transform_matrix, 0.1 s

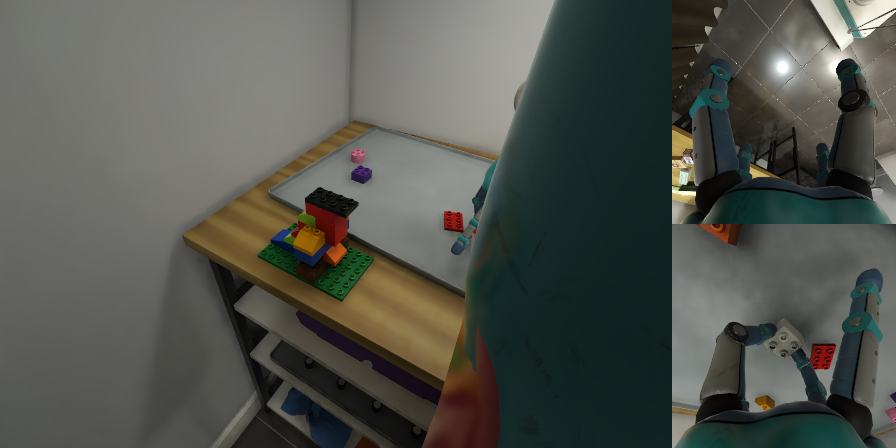R 112 -535 36, -1 0 -100, 89 -45 -1, 25, tips 0 -20 122, 87 0 116, 0 19 122, -89 0 114. L 99 518 186, 0 0 -100, 0 -100 0, 126, tips 0 73 123, 73 0 123, 0 -73 123, -73 0 123. Base. Head -58 40. Camera 120 -72 376, 41 -65 -64, -85 -53 0
right matrix: 0.453 0.892 -0.006 0.112 0.892 -0.453 0.003 -0.535 0.000 -0.006 -1.000 0.036; gripper: 0.025; thumb: 0.000 -0.020 0.122; index: 0.087 0.000 0.116; middle: 0.000 0.019 0.122; ring: -0.089 0.000 0.114
left matrix: 1.000 0.000 0.000 0.099 0.000 -1.000 0.002 0.518 0.000 -0.002 -1.000 0.186; gripper: 0.126; thumb: 0.000 0.073 0.123; index: 0.073 0.000 0.123; middle: 0.000 -0.073 0.123; ring: -0.073 0.000 0.123
base: 0.000 0.000 0.000
head: -1.011 0.697

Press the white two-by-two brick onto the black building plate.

right matrix: 0.499 0.867 -0.005 0.125 0.867 -0.499 0.003 -0.532 0.000 -0.006 -1.000 0.078; gripper: 0.010; thumb: 0.000 0.003 0.108; index: 0.085 0.000 0.118; middle: 0.000 -0.013 0.100; ring: -0.083 0.000 0.118
left matrix: 1.000 0.000 0.000 0.099 0.000 -1.000 0.002 0.518 0.000 -0.002 -1.000 0.185
